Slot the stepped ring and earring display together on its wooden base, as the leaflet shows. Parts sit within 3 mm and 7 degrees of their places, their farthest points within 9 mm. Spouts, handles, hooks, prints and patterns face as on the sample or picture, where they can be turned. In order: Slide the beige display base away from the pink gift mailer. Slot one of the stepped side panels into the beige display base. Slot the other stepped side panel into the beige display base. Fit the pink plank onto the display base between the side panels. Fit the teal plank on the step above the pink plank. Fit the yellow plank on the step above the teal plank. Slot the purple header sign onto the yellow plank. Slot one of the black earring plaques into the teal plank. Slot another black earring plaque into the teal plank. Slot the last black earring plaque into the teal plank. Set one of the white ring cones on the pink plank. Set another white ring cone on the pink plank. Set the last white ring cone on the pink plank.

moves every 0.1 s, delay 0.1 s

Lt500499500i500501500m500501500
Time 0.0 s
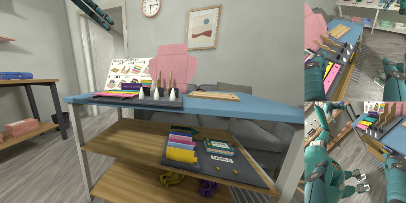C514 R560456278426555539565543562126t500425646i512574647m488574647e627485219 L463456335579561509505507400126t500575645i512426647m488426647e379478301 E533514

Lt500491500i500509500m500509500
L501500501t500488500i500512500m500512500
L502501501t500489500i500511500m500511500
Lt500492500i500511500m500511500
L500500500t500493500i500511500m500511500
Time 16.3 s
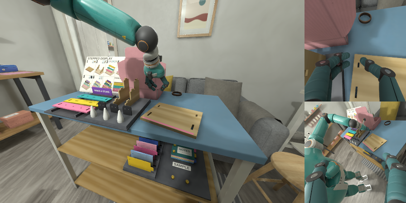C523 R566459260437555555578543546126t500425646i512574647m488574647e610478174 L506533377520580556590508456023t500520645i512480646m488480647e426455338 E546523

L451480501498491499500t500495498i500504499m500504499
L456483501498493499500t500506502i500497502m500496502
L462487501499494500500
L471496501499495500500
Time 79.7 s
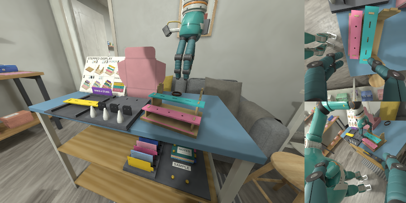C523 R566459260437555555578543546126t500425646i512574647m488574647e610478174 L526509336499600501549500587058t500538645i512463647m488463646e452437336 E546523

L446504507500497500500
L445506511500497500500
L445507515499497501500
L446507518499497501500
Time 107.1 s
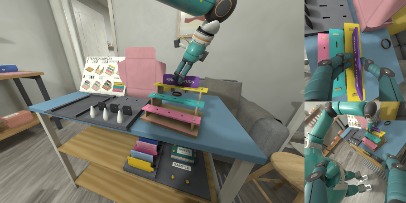C523 R566459260437555555578543546126t500425646i512574647m488574647e610478174 L531519362477588542558478578017t500519645i512485646m488484646e473447335 E546523

L490482497500500499500i500499500
L482490495499499498500
L474501493498497496500
L465512491497496493500
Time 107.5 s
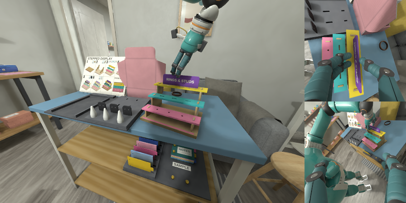C523 R566459260437555555578543546126t500425646i512574647m488574647e610478174 L527513361478588542558477578018t500518646i512483646m488484646e467444336 E546523

L458518489496495490500
L454521488495494489500e443502503
L452522487495493489500e441501498
L452522487495493489500
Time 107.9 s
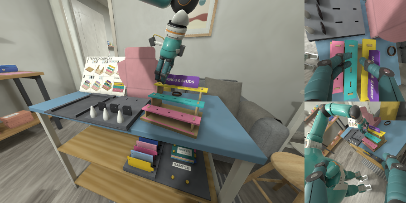C523 R566459260437555555578543546126t500425646i512574647m488574647e610478174 L510519357487592536549474583018t500518646i512483646m488484646e446444338 E546523

L451521487495494489500
L452522487495494489500
L453521488495494489500
L459519489496495491500
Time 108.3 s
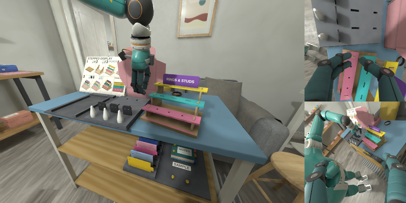C523 R566459260437555555578543546126t500425646i512574647m488574647e610478174 L492528352499595530538473589018t500518646i512483646m488484646e419446333 E546523

L467516491498497495500
L479514494499499498500
L490514498
L497511500
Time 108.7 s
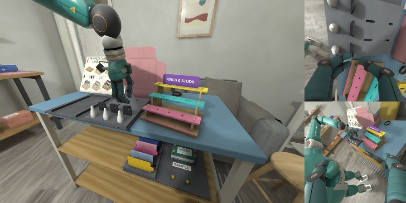C523 R566459260437555555578543546126t500425646i512574647m488574647e610478174 L475536347508596526529473592018t500518646i512483646m488484646e404447326 E546523

hold
hold
hold
Lt500502500i500507500m500507500
L500500500
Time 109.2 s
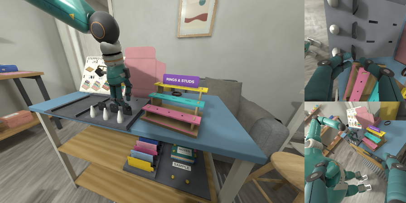C523 R566459260437555555578543546126t500425646i512574647m488574647e610478174 L475539347508596526529473592018t500518646i512483646m488484646e404448326 E546523

Lt500502500
hold
hold
hold
hold
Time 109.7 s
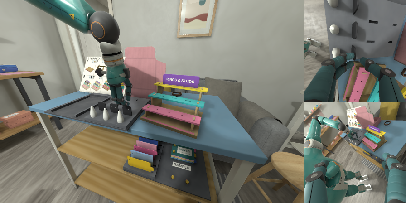C523 R566459260437555555578543546126t500425646i512574647m488574647e610478174 L475539347508596526529473592013t500520646i512490646m488490646e404448326 E546523

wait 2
L499504501
L497508501
L497512501
L499514500
L500514500
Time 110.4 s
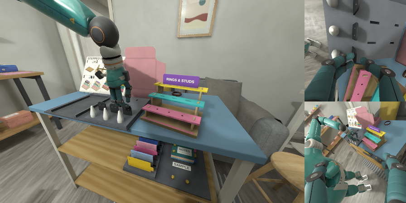C523 R566459260437555555578543546126t500425646i512574647m488574647e610478174 L474542348508596526529473592013t500520646i512490646m488490646e405448326 E546523

L500511499
hold
L500502500
hold
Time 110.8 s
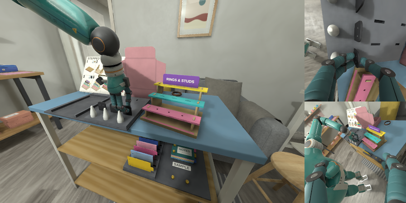C523 R566459260437555555578543546126t500425646i512574647m488574647e610478174 L474546347508596526529473592013t500520646i512490646m488490646e406450328 E546523

hold
Lt500491500i500509495m500510495
Lt500485498i500513494m500513494
Lt500485497i500512494m500512494
Lt500484495i500511493m500510493
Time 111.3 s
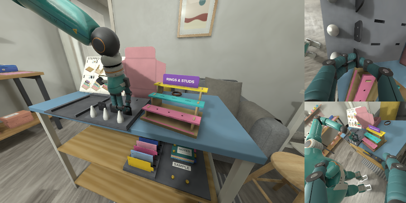C523 R566459260437555555578543546126t500425646i512574647m488574647e610478174 L474547347508596526529473592001t500514646i512496643m488497643e406450328 E546523

Lt500482493i500514492m500513492
hold
hold
hold
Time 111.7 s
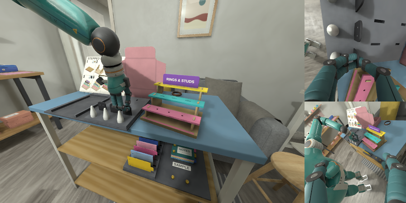C523 R566459260437555555578543546126t500425646i512574647m488574647e610478174 L474547347508596526529473592000t500512646i512497643m488497643e406450328 E546523

hold
L500494500
L501487500
L504479499
L509473499500501500500
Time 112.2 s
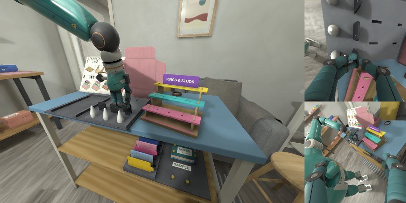C523 R566459260437555555578543546126t500425646i512574647m488574647e610478174 L474544347508596526529473592000t500512646i512497643m488497643e405449327 E546523

L519473499500503500500
L530477499499503500500
L542482498499504500500e534496516
L551486497500506500500
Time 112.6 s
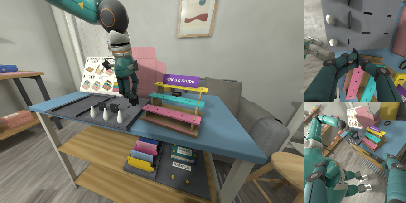C523 R566459260437555555578543546126t500425646i512574647m488574647e611478174 L482533347509596525532473591000t500512646i512497643m488497643e408447328 E546523

L555487496501506500500
L555488496500506501500
L555488497500506500500
L555488497500506500500e549496508
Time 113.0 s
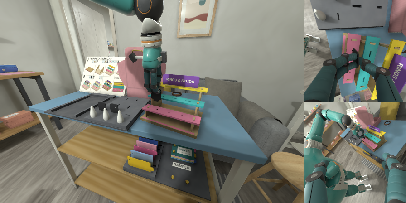C523 R566459260437555555578543546126t500425646i512574647m488574647e610478174 L505527345510597524540474588000t500512646i512497643m488497643e428446336 E546523

L552489496500506500500e548496504
L549489496500505500500e544496501
L539492497500504499500e534500500
L529496498
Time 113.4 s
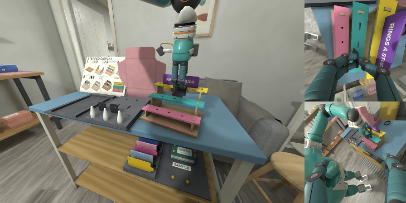C523 R566460260437555555578543546126t500425646i512574647m488574647e610478174 L530522343512597523548474584000t500512646i512497643m488497643e449445338 E546523

L516503500
L507509500
L501508500
L500503500
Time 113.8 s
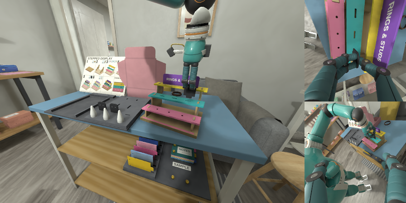C523 R566459260437555555578543546126t500425646i512574647m488574647e610478174 L536523343513597523549474584000t500512646i512497643m488497643e457446338 E546523

hold
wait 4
L500504503501501500500
L501507505502501499500
L501508503
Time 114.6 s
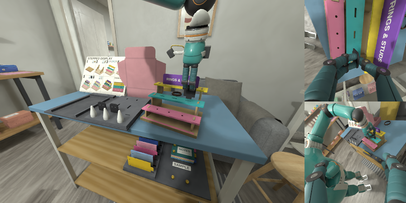C523 R566459260437555555578543546126t500425646i512574647m488574647e610478174 L536524343513596523549473583000t500512646i512497643m488497643e457447339 E546523

L501506501
L500505500
L500506500
L500507500
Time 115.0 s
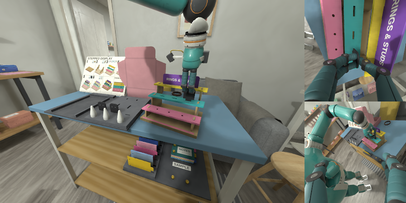C523 R566459260437555555578543546126t500425646i512574647m488574647e610478174 L536527344514596524549472583000t500512646i512497643m488497643e457448339 E546523

L500506500
L500503500
hold
hold
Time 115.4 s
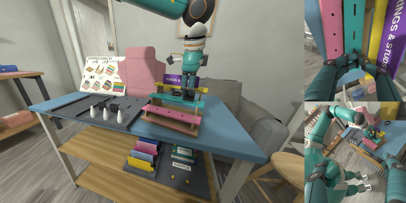C523 R566459260437555555578543546126t500425646i512574647m488574647e610478174 L536529344514596524549472583000t500513646i512497643m488497642e457449339 E546523

hold
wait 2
Lt500491497i500507497m500506497
Lt500499500i500501500m500501500
Lt500501500i500498500m500498500
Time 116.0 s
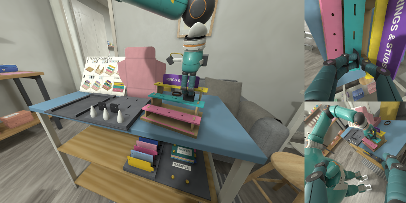C523 R566459260437555555578543546126t500425646i512574647m488574647e610478174 L536529344514596524549472583000t500513647i512497642m488497642e457449339 E546523

Lt500502499i500497500m500497500
Lt500503499i500496500m500496500
Lt500505499i500492502m500492502
Lt500504499i500491503m500491503
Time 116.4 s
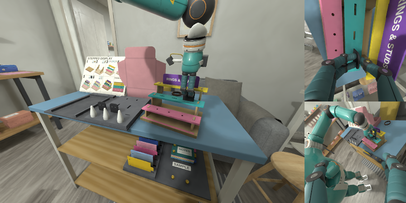C523 R566459260437555555578543546126t500425646i512574647m488574647e610478174 L536529344514596524549472583005t500516646i512494643m488494642e457449339 E546523

Lt500501499i500492503m500492503
Li500494502m500494502
Lt500499500m500496502
L500494500
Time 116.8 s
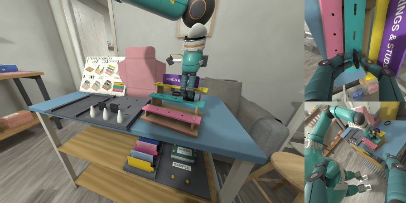C523 R566459260437555555578543546126t500425646i512574647m488574647e610478174 L536529344514596524549472583016t500519645i512485646m488485645e457449339 E546523

L499488500i500498501
L492487501
L484492502
L473499503500499500500
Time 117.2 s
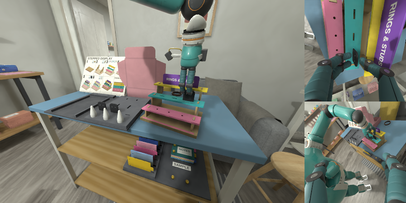C523 R566459260437555555578543546126t500425646i512574647m488574647e610478174 L534525344514596524549472583018t500518646i512483647m488483647e455448339 E546523

L463504504500498500500
L454507504500496501500e460497498
L449508505500495501500e455497495
L447508505499495500500e451500492
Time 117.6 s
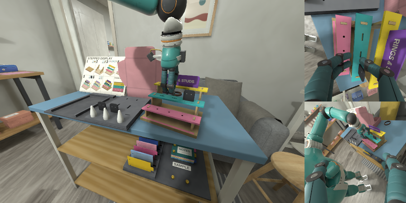C523 R566459260437555555578543546126t500425646i512574647m488574647e611478174 L517526346513596525546472584018t500518646i512483647m488483647e441446339 E546523

L446508505499495500500e451499488
L447509505499495500500
L448507506500494500500
L447510505499494501500
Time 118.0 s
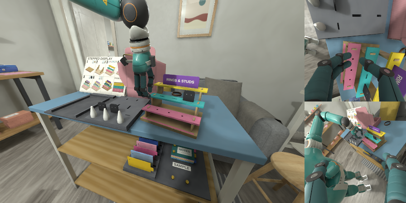C523 R566459260437555555578543546126t500425646i512574647m488574647e610478174 L494530349512596525539472588018t500518646i512483647m488483647e420447334 E546523

L447508505499495501500
L448508505500495500500
L450508505500495500500
L457507504
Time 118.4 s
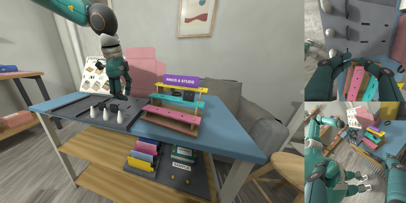C523 R566460260437555555578543546126t500425646i512574647m488574647e610478174 L471534351509596526532473591018t500518646i512483647m488483647e401447323 E546523

L466506504500498501500
L479508502
L490511501
L497509501
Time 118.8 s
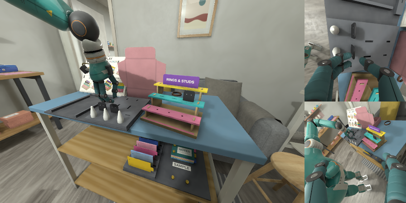C523 R566460260437555555578543546126t500425646i512574647m488574647e610478174 L458538352508596526529473592018t500518646i512483647m488483647e392446315 E546523

hold
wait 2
Lt500502500i500507500m500507500
hold
Lt500502500
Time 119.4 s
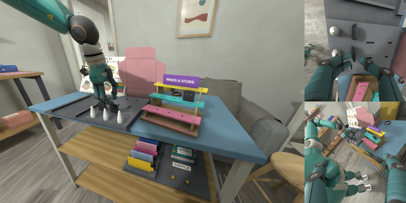C523 R566460260437555555578543546126t500425646i512574647m488574647e610478174 L458539353508596526529473592018t500518646i512483647m488484647e392446315 E546523

hold
hold
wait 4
L500504500
L500508500499500499500
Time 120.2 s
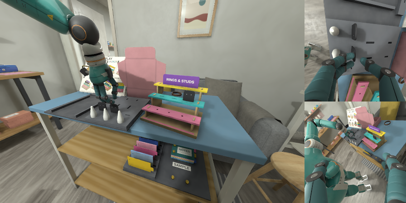C523 R566460260437555555578543546126t500425646i512574647m488574647e610478174 L458539353508596526529473592013t500520646i512490647m488490647e392446315 E546523

L500512500
L500514500
L500513499
L500510499
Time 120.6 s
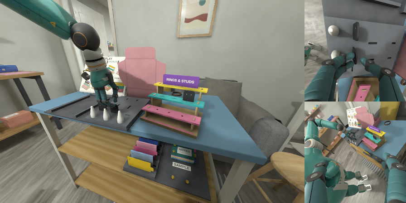C523 R566460260437555555578543546126t500425646i512574647m488574647e610478174 L458543353508596525529474592013t500520646i512490647m488490647e394446317 E546523

L500506500
hold
hold
hold
